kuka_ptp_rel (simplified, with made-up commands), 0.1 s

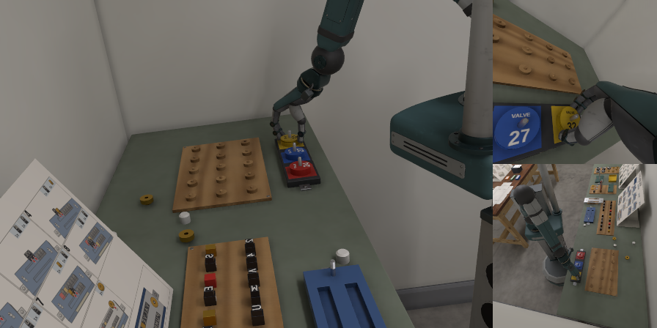R joints -29 30 129 -16 0, 470 246 37, 0 0 -100, 87 48 0, 46, tips 15 15 125, 21 77 126, 4 76 126. Torso joints 683. Base. Camera -568 743 508, 85 -30 -42, -38 -92 -11

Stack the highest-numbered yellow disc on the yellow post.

GRIP(55.4)
SET_thumb({thumb_x -0.1, thumb_y -1.7, thumb_z 0.0})
SET_index({index_x 0.0, index_y 2.3, index_z 0.0})
SET_middle({middle_x 0.0, middle_y 2.2, middle_z 0.1})
